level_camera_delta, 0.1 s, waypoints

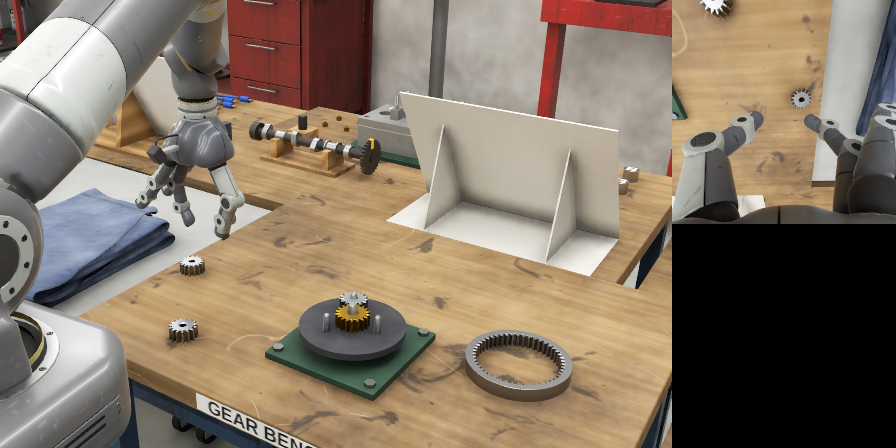R -210 544 1198, 0 100 -1, -78 1 62, 56, tips 0 -40 175, 30 121 161, 0 39 178, -30 124 157. Base. Camera 1500, 0 42 91, 100 -1 0

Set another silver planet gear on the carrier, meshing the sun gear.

R474537518501504500501t500500500i500504496m500501500r500499501 B501500500
